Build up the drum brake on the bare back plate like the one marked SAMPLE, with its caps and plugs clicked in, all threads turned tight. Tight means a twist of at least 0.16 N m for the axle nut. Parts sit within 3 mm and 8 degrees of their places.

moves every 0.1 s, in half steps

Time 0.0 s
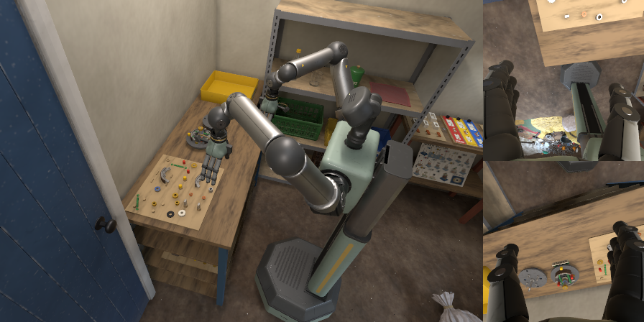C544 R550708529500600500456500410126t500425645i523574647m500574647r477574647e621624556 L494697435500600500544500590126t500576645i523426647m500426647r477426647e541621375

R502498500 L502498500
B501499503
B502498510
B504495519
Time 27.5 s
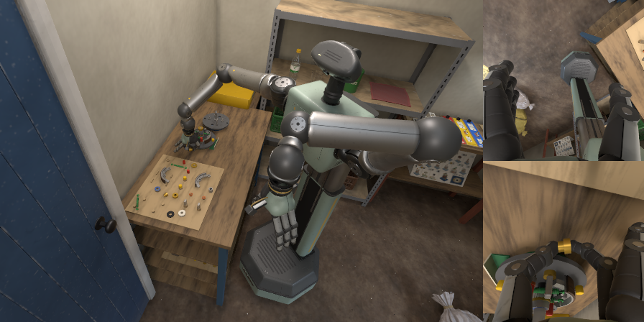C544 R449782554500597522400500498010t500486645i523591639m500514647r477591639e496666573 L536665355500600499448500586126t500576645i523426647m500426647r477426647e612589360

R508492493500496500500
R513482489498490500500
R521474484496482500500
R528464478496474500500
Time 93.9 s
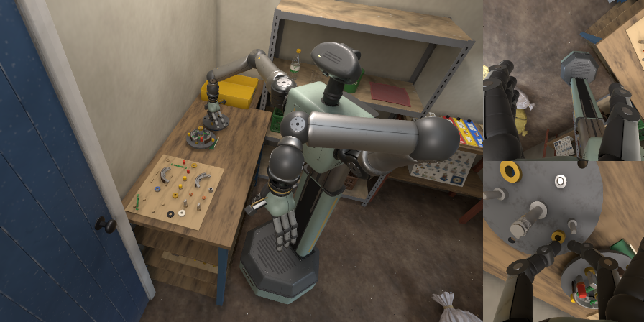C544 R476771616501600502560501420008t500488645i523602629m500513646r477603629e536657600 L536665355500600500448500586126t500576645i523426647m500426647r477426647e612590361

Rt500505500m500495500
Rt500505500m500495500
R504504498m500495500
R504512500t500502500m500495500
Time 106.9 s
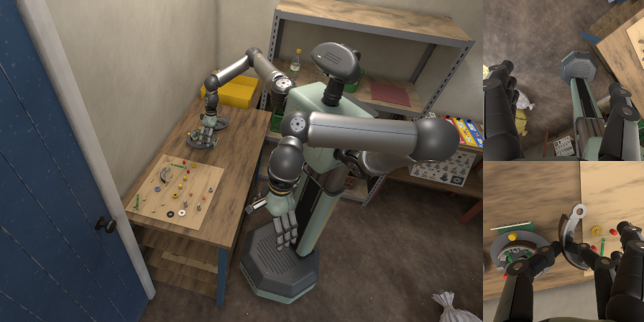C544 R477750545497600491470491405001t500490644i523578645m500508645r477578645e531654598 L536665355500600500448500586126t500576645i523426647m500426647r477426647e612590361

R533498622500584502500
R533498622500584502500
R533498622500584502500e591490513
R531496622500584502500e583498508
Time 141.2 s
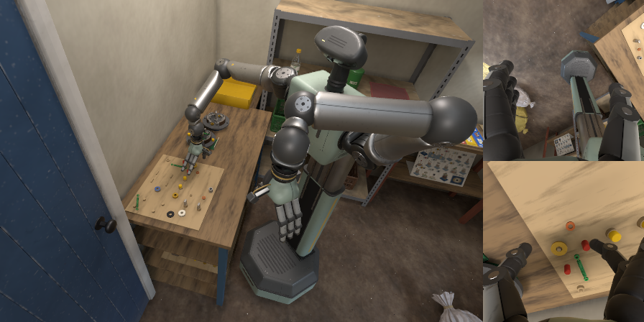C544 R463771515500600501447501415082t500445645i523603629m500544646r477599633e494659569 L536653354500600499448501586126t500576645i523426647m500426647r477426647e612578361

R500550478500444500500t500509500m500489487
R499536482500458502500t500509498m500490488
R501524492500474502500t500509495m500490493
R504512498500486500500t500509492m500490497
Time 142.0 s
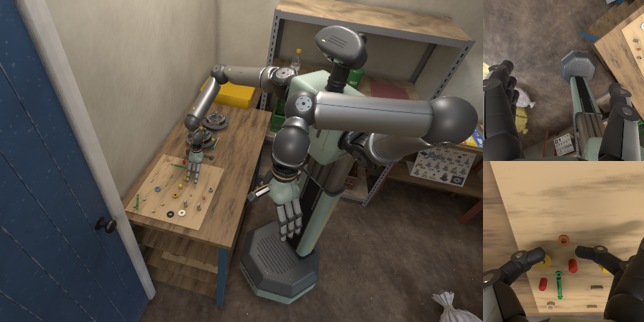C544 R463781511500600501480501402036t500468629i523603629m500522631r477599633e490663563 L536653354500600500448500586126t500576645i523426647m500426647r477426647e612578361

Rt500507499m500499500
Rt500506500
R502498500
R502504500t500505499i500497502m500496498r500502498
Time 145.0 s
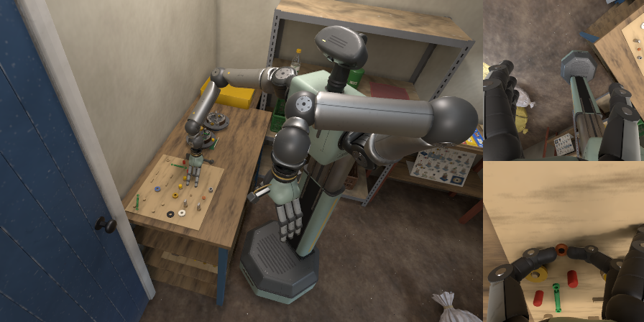C544 R463788510500600500480500402012t500482628i523596635m500512630r477597634e490666560 L536653354500600500448500586126t500576645i523426647m500426647r477426647e612578361

R502498504
R502496504t500504499i500494505
R502494504i500493505
R502490502
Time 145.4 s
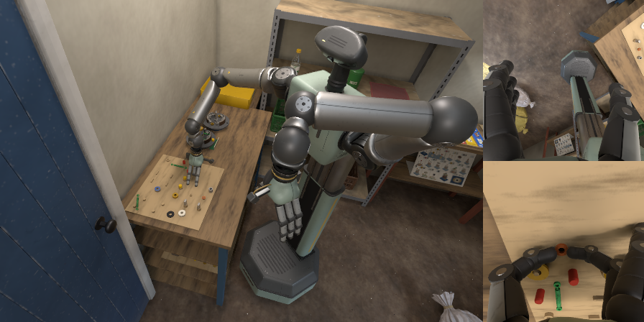C544 R463787511500600501480501402012t500482629i523592638m500512630r477593637e490666561 L536653354500600500448500586126t500576645i523426647m500426647r477426647e612578361

R502482502
R502466500
R504450500
R505434508
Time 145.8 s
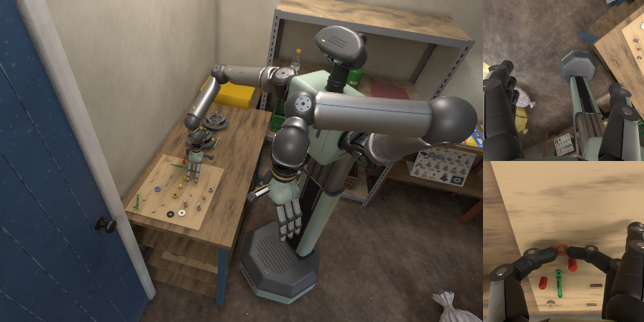C544 R463780511500600501480501402012t500482629i523589640m500512630r477592638e490663563 L536653354500600500448500586126t500576645i523426647m500426647r477426647e612578361

R505426518500498500500
R509430537500494500500
R514442559500492500500
R520460581500488500500
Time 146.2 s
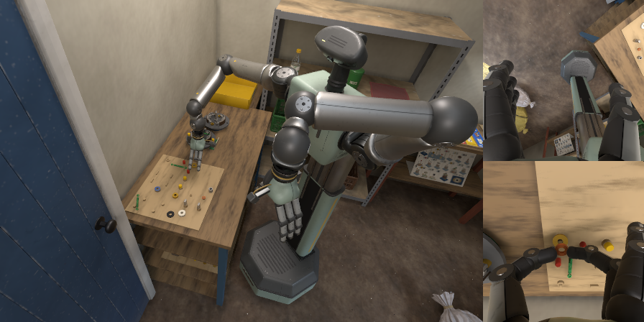C544 R465764521500600501485501401012t500482629i523588640m500512630r477592638e497655573 L536653354500600500448500586126t500576645i523426647m500426647r477426647e612578361

R523476601500484500500
R524490611500480500500
R526496614500478500500
R527498618500474500500
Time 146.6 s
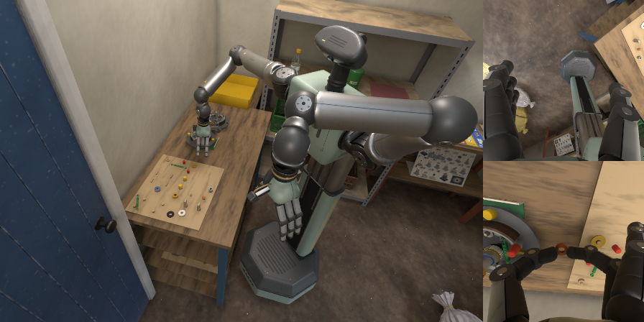C544 R469762543500600501498501400011t500483629i523588640m500511630r477592638e511649587 L536653355500600500448500586126t500576645i523426647m500426647r477426647e612578361

R526498616500470500500
R526498616500468500500e561476536
R524498617500468500500e556484530
R526498616500468500500
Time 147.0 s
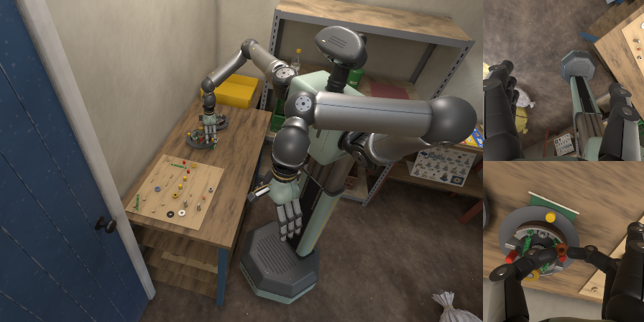C544 R474762569501600501522501402011t500483629i523588640m500511630r477592638e525643596 L536653354500600500448500586126t500576645i523426647m500426647r477426647e612578361

R526498614500470500500
R526500616502472500500
R524500615500476500500
R524508609500480500500
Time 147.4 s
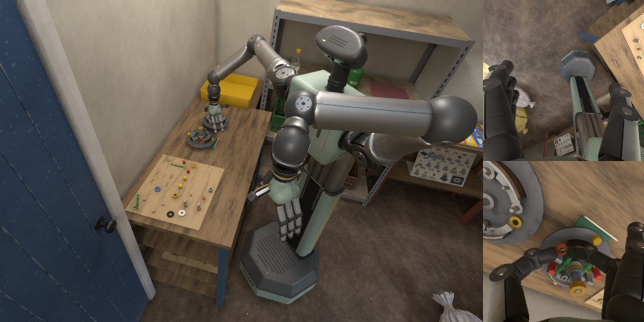C544 R480762598502600501543500410011t500483629i523588640m500511630r477592638e533638599 L536653355500600500448500586126t500576645i523426647m500426647r477426647e612578361

R523518601500484502500
R520524581502488502500
R514526559502492500500
R511520537500494500500
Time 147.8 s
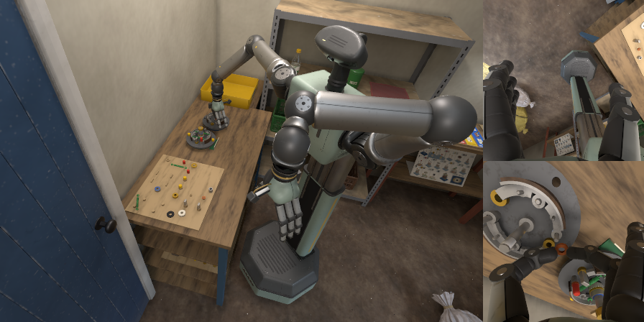C544 R484768615502600501551500414011t500483629i523588640m500511630r477592638e532639598 L536653355500600499448500586126t500576645i523426647m500426647r477426647e612578361

R505510518
R505504508
hold
hold
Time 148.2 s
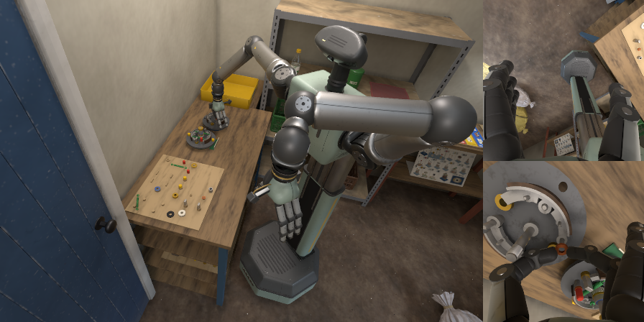C544 R484769617501600501552500414011t500483629i523588640m500511630r477592638e530639598 L536653354500600500448500586126t500576645i523426647m500426647r477426647e612578361

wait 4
R502498498
hold
R504498498
hold
hold
R502500500
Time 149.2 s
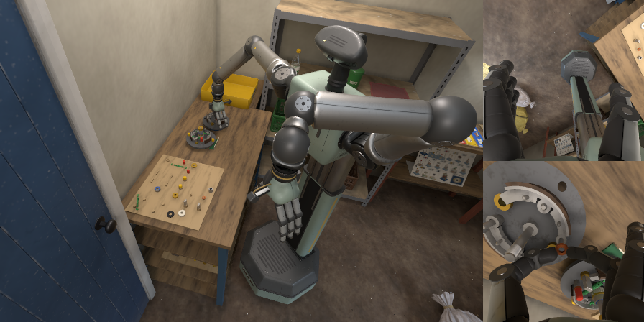C544 R484769616501600501552500414011t500483629i523588640m500511630r477592638e531639598 L536653355500600499448501586126t500576645i523426647m500426647r477426647e612578361

R500504498
R500504498
R502504500
R502504500
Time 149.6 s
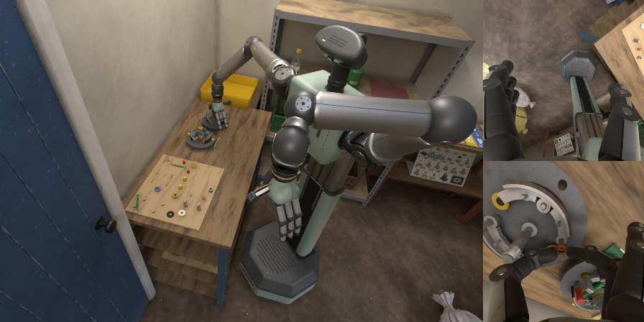C544 R483770616501600501552500414011t500483629i523588640m500511630r477592638e530640598 L536653354500600499448500586126t500576645i523426647m500426647r477426647e612578361

R502504500
R502504500
R504502500
hold
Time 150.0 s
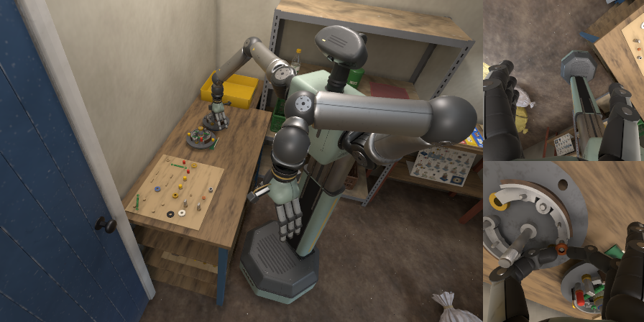C544 R483772616501600501552500414011t500483629i523588640m500511630r477592638e529641597 L536653355500600499448501586126t500576645i523426647m500426647r477426647e612578361

hold
hold
R502502498
R502506498500500502500
R502508500
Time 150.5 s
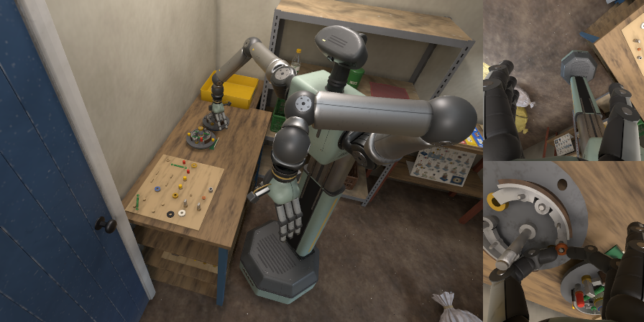C544 R483773616501600501552501414011t500483629i523588640m500511630r477592638e528641597 L536653354500600499448500586126t500576645i523426647m500426647r477426647e612578361

R502510500
R504510500
R502508498
R502504500
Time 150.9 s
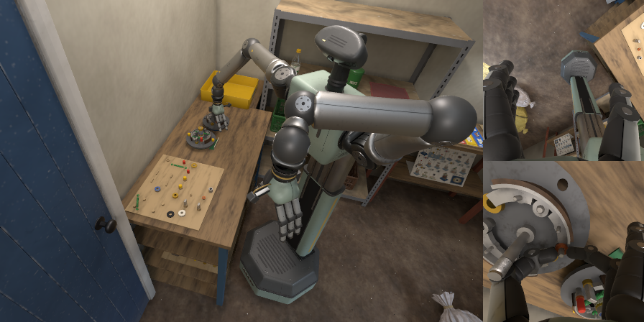C544 R483775616500600501552501414011t500483629i523588640m500511630r477592638e527642596 L536653355500600499448500586126t500576645i523426647m500426647r477426647e612578361

R504502500m500497499
Rt500501500m500499500
R502498500t500499500m500501500
hold
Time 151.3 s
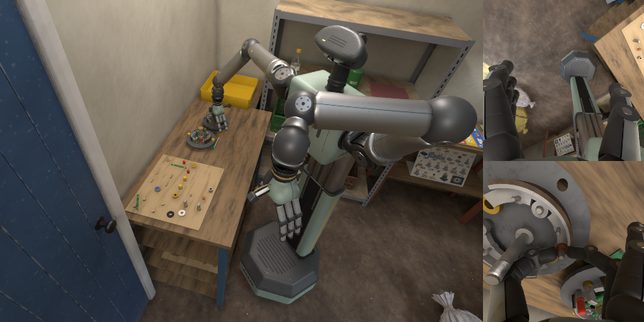C544 R483776616500600501552501414011t500483629i523588640m500512630r477592638e526643596 L536653354500600499448501586126t500576645i523426647m500426647r477426647e612578361

Rt500498500m500501500
Rt500496500i500506496m500506500r500504497
Rt500496500i500509493m500507500r500507494
Rt500498500
Rr500507494
